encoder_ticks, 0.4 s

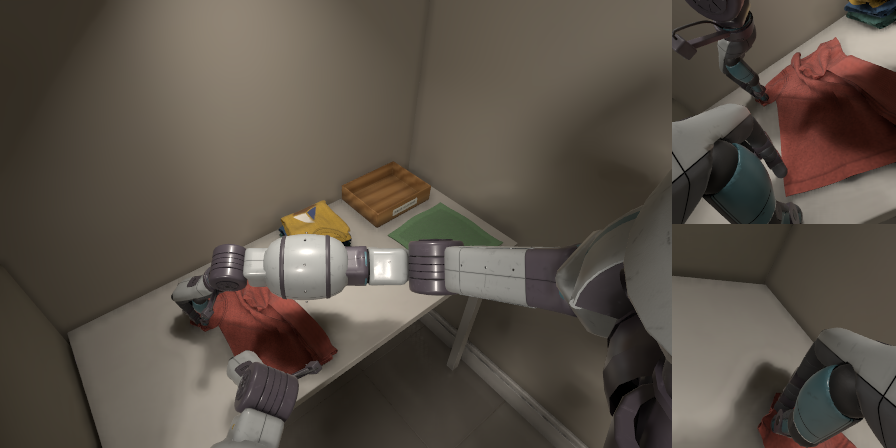R joints 57 22 -51 74 29 -56 27, 842 -77 803, 2 1 -100, 97 24 2, 0, tips 21 47 154, 25 65 155, 9 56 79. L joints 47 32 -65 113 13 -75 55, 580 -9 819, 2 0 -100, -97 25 -2, 20, tips 21 -30 154, 23 -86 155, 9 -54 93. Torso joints 539. Base. Camera 192 223 1701, 43 -60 -68, -82 -57 -2
2699,2303,1463,2887,2383,1413,2353,0,21,47,154,25,65,155,9,56,79,2587,2412,1309,3336,2198,1197,2673,20,21,-30,154,23,-86,155,9,-54,93,539,0,0,2048

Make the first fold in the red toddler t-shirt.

2707,2290,1455,2893,2397,1408,2329,0,24,74,143,30,38,143,9,56,79,2587,2411,1308,3336,2197,1197,2673,20,22,-30,154,22,-87,155,9,-54,93,539,0,0,2048
